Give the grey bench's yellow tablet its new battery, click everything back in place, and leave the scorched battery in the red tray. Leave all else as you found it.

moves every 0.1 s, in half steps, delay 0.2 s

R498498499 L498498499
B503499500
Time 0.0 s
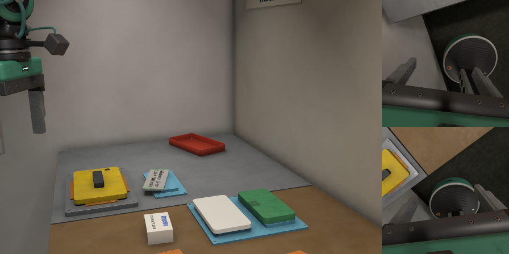C514 R430542407500600501485501401110e370495335 L380536491499600500485500401110e294515496

B510497499
B520494498
B530490497
B540487496
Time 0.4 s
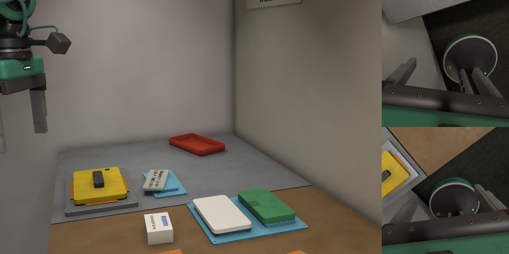C514 R432542406500600501485501401110e372495335 L382536490499600500484500401110e296515495

B547485495
B553483494
B558481494
B560481494
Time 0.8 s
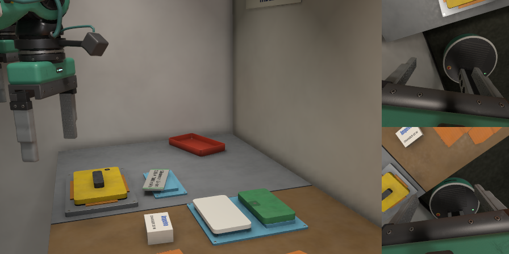C514 R449542395500600501483501401110e386495326 L401536480499600500483500401110e312515487

B561480494
B560481494
B558481494
B553483494
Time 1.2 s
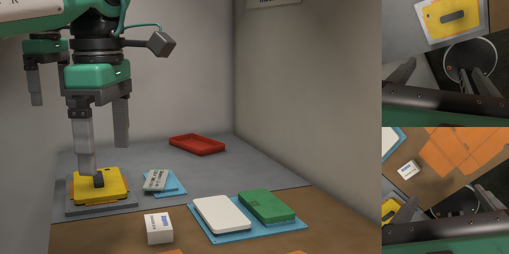C514 R473542380500600501482501402110e408495313 L426536466499600500481500402110e337515475

B548485495
B540488496
B531490496
B522492497
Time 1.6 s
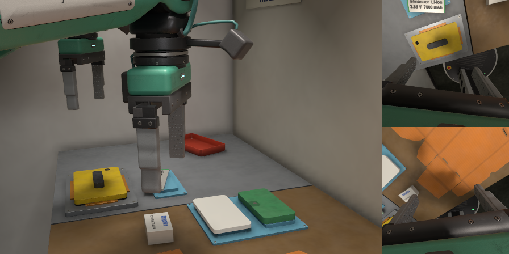C514 R493542367500600501480501402110e428495300 L448536453499600500480500402110e359515463

B512496499
hold
hold
hold
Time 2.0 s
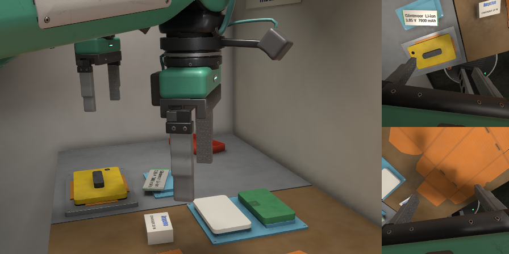C514 R500542361500600501480501402110e436495294 L455536448499600500479500402110e369515458

hold
hold
hold
hold
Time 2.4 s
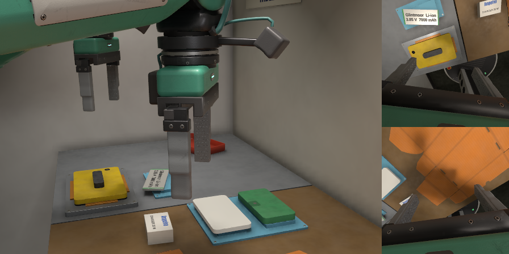C514 R500542362500600501480501402110e436495294 L455536449499600500479500402110e369515458

hold
hold
hold
L497504500500504500500
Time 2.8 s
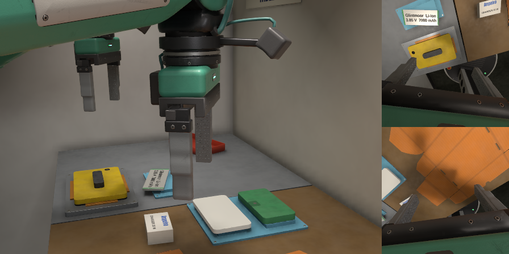C514 R500542362500600501480501402110e436495294 L455536449499600500479500402110e369515458

L495508504500510500492
L491518509500518500500
L489526512500526500493
L488532513500534500500
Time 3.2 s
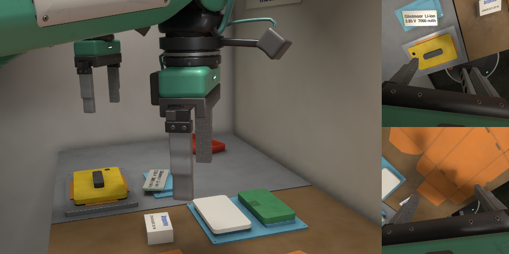C514 R500542362500600501480501402110e436495294 L455538449499600500474500403102e369515459

L487534515501536498492
L487538518501536498500
L487536515498536499493
L487536515498538499500
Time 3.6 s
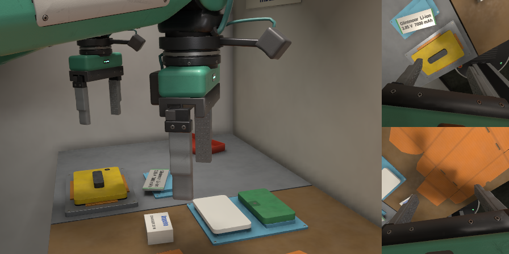C514 R500542362500600501480501402110e436495294 L452545453499600501452500412087e364511469

L488534516500538500493
L487536515500536500500
L488536516501536498493
L487536515501536498500e493478540
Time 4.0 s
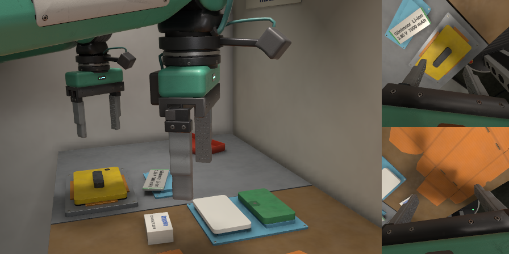C514 R500542362500600501480501402110e436495294 L450553456499600500429500430073e361506480

L487536515500536500492e497478538
L487536515498536499500e499476539
L487536515498536499495e503478540
L488540513500532500500
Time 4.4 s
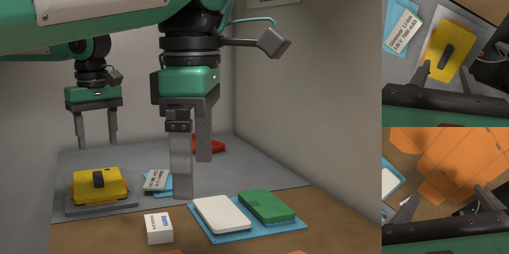C514 R500542362500600501480501402110e436495294 L448561460500600500413500451058e360501489

L490542510500526500500
L494538505501516498500
L496530502
L498514499
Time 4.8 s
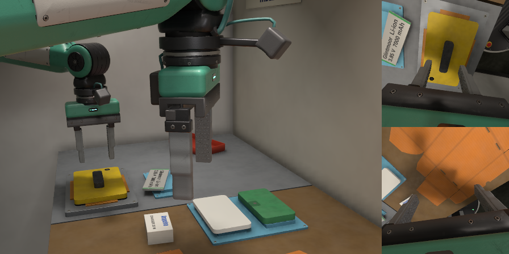C514 R500542362500600501480501402110e436495294 L446571463500600500404500471053e361497496

L498502499500500500500
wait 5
L497496498
hold
hold
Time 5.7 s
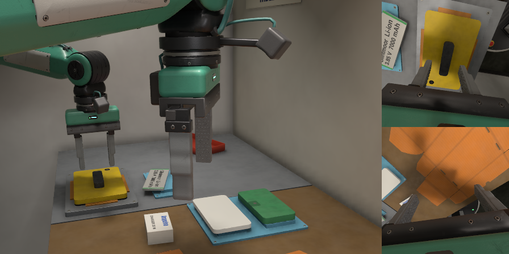C514 R500542362500600501480501402110e436495294 L445574463500600500404500472053e361497496

hold
L500508497
L500520497500500500483
L500534497
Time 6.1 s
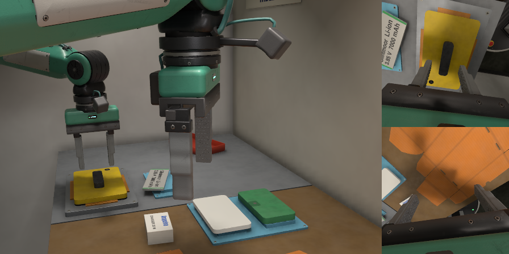C514 R500542362500600501480501402110e436495294 L445573463500600500404500472053e361497496

L498540496500500500490
L498534496
L498522499
Le500506490
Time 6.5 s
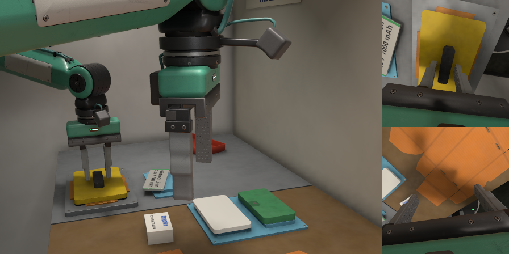C514 R500542362500600501480501402110e436495294 L445581462500600500404500472035e363499495

L498506499500500500473
hold
hold
hold
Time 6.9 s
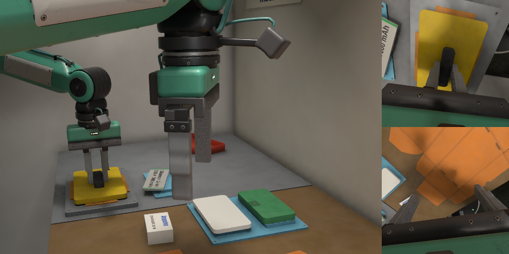C514 R500542362500600501480501402110e436495294 L445582462499600500404499472021e363499493

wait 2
L500494500
L498482499
L498466499
L499456504
L508460523
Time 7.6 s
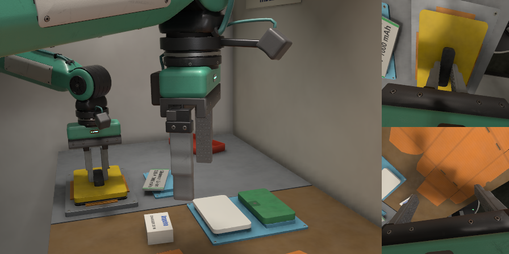C514 R500542362500600501480501402110e436495294 L446580462500600500404500472020e362499494

L519468548
L531482577
L538492594e525482538
L542496599
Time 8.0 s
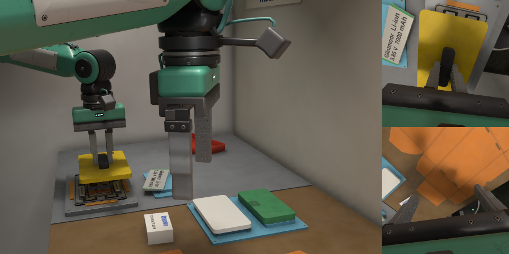C514 R500542362500600501480501402110e436495294 L449573469500600500404500472020e363496499

L540498598
L541498601501500498500
L541496601
L542496599e539488528
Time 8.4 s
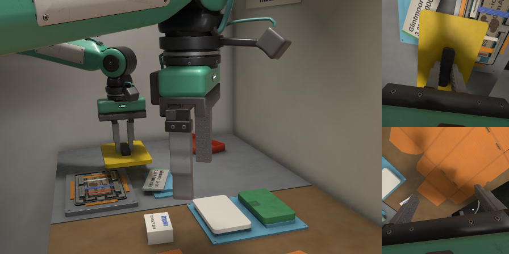C514 R500542362500600501480501402110e436495294 L458573491499600500404499472020e370492507

L540500598e541492522
L538514591
L533530578
L517548545
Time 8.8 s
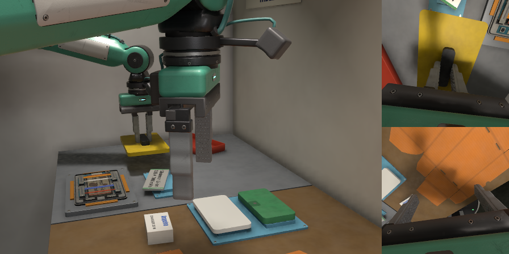C514 R500542362500600501480501402110e436495294 L467573512500600499404500472020e378489514

L505554516
L497544500
L497524498
L497510498
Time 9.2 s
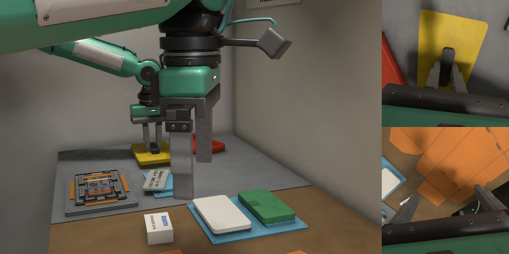C514 R500542362500600501480501402110e436495294 L471584521500600499404499472020e386491514

hold
hold
L498498499
L498494499501500498510
hold
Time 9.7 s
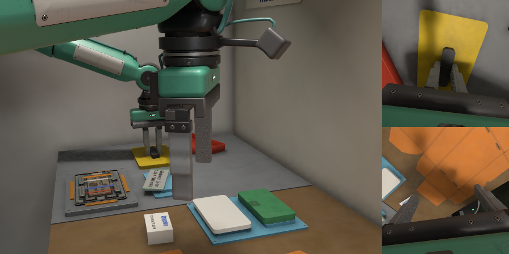C514 R500542362500600501480501402110e436495294 L471586521500600500404500472020e387492513

hold
hold
L497494498
L497486498
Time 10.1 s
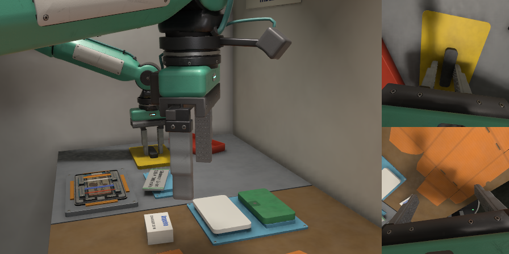C514 R500542362500600501480501402110e436495294 L471585521500600500404500472030e386492513

L498474496500498500500
L493460490500492500500
L486454482500484500505e474496498
L477468471500474500500
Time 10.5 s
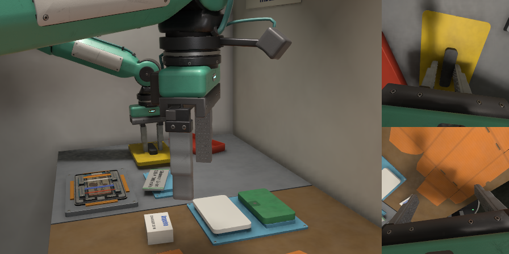C514 R500542362500600501480501402110e436495294 L471582520500600500404500471030e385491514

L472488460500468500500
L468498455500464500500
L469498458500464500505
L470498456498464499500
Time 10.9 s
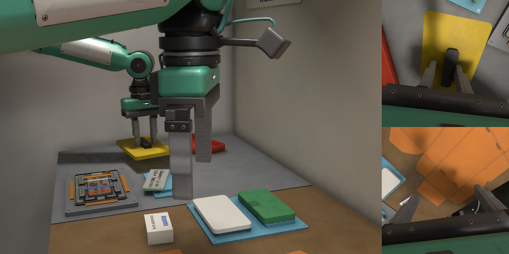C514 R500542362500600501480501402110e436495294 L466577514500600500412500453035e379491511

L470498456498464499503
L467500457500464500500
L469500458500464500503
L470498456500464500500
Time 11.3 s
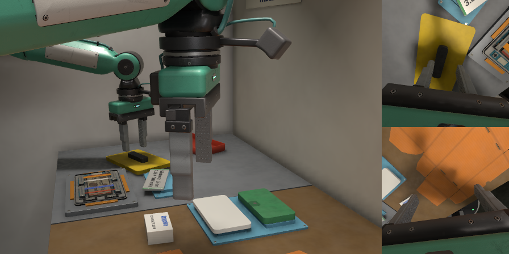C514 R500542362500600501480501402110e436495294 L459577505501600500428500430043e371495504

L470498456500464500503e471522444
L470498456500464500500e471522442
L469498458499464502503e471518444
L467500457500464500500
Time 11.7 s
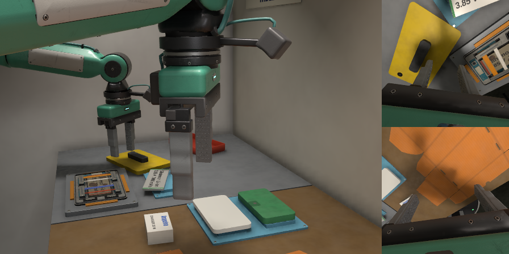C514 R500542362500600501480501402110e436495294 L453577496500600500450500414049e363500493

L469500458500464500503
L470498456500464500500
L470498456500464500503
L469498458500464500500
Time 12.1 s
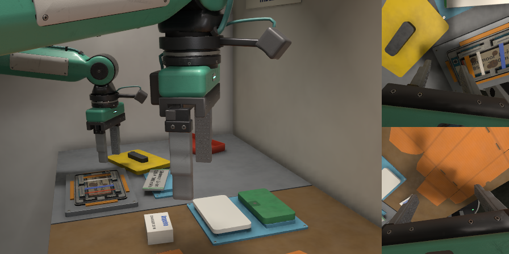C514 R500542362500600501480501402110e436495294 L447577487500600500475500403055e356503481

L470498459500466500500
L470500456498464499500
L470500456498464499505
L469498461500466500500
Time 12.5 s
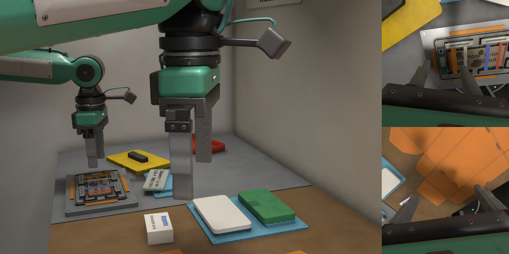C514 R500542362500600501480501402110e436495294 L440577478500600500501500400058e351505467

L474498464500470500500
L482502474500480500500
L489504485500488500500
hold
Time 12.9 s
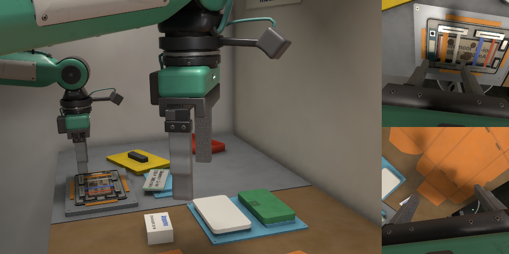C514 R500542362500600501480501402110e436495294 L435577470500600500525500403063e345504453

L498502499
hold
L498498499
L498498499
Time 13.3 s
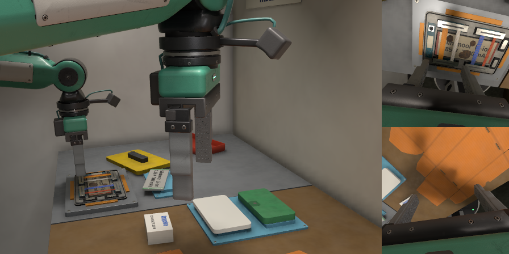C514 R500542362500600501480501402110e436495294 L434578469500600500528500404063e345504450

L497504498
L497512498
L498518499
L498522499
L498520499
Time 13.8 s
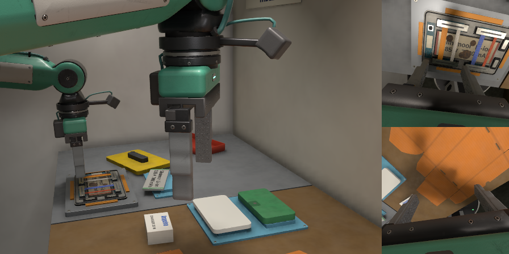C514 R500542362500600501480501402110e436495294 L434579468500600500528500404063e345504450

L498516499
L497508500
L497502500
hold
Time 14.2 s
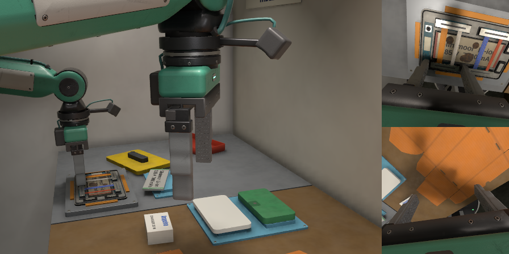C514 R500542362500600501480501402110e436495294 L434583468500600500528500404063e346505450

L498498499500500500477
hold
hold
hold
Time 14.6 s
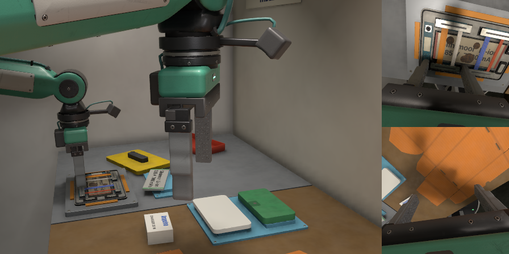C514 R500542362500600501480501402110e436495294 L434584468500600500528500404056e346505450

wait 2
L498488499
L498478499
L498468499
L500468503
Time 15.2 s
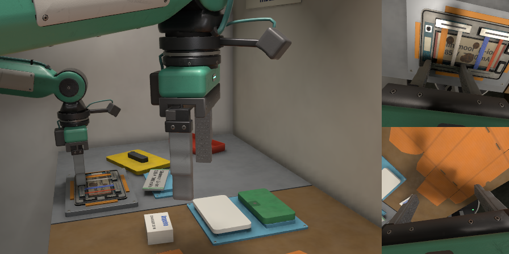C514 R500542362500600501480501402110e436495294 L434582468500600500528500404055e346505450

L506470519
L513478539e516508522
L525486568
L533494588
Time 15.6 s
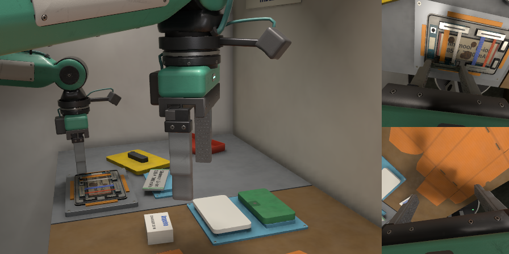C514 R500542362500600501480501402110e436495294 L435576471500600500528500404055e345504451

L537498599
L539500600
L537508596
L533520588
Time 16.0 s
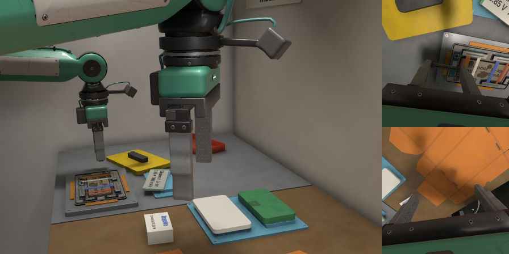C514 R500542362500600501480501402110e436495294 L442575489500600500528500404055e353507462

L521538557
L506554522
L499546502
L497528498
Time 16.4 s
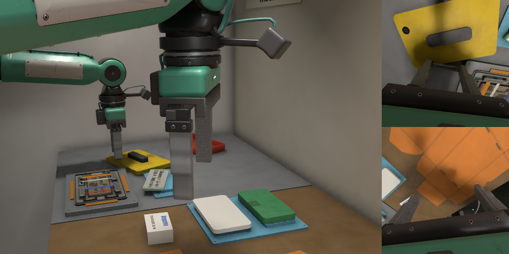C514 R500542362500600501480501402110e436495294 L449582505500600499528499404055e363509473

L494522495
hold
hold
hold
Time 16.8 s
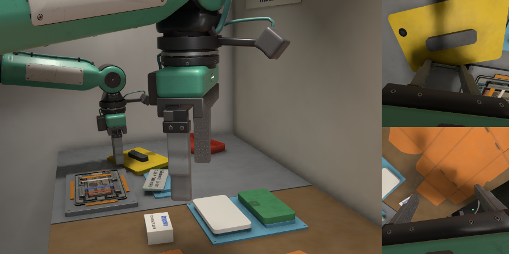C514 R500542361500600501480501402110e436495294 L449584505502600500528500404055e364509473

L494510495
L492498497
L488480503
L478466516
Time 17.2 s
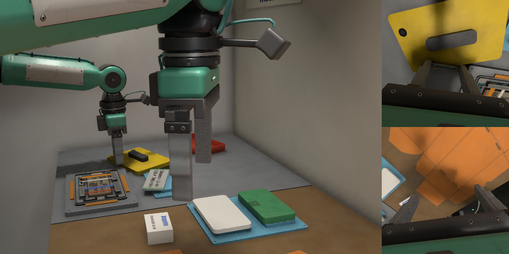C514 R500542362500600501480501402110e436495294 L449584505501600500528500404055e364509473

L456472540e473482513
L436488565e465476517
L427496578
L429502577
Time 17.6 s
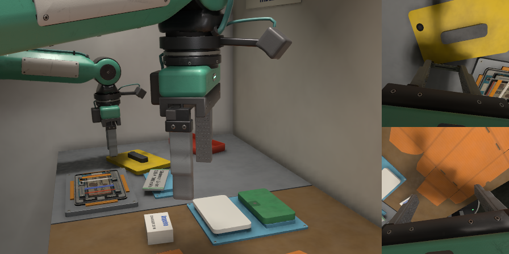C514 R500542362500600501480501402110e436495294 L442580511500600500528500404055e360507475

L449520557
L469538532
L486536512
L493524503
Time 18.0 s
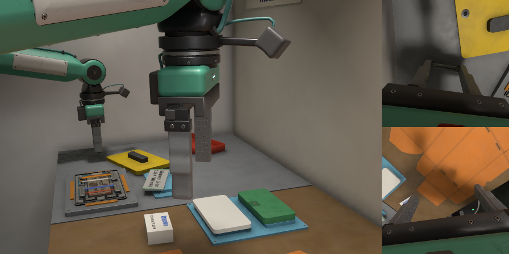C514 R500542362500600501480501402110e436495294 L430583526500600499528499404055e354502480

L498510499
hold
hold
hold
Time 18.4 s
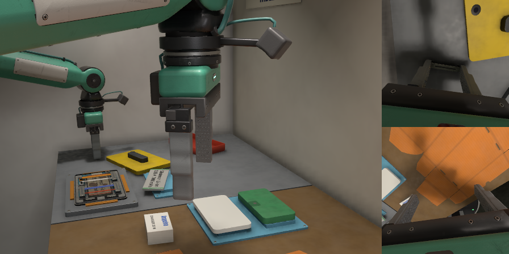C514 R500542362500600501480501402110e436495294 L429587527500600500528500404055e355502480

L498502499500500500510
L498502499500500500507
hold
hold
L498494499
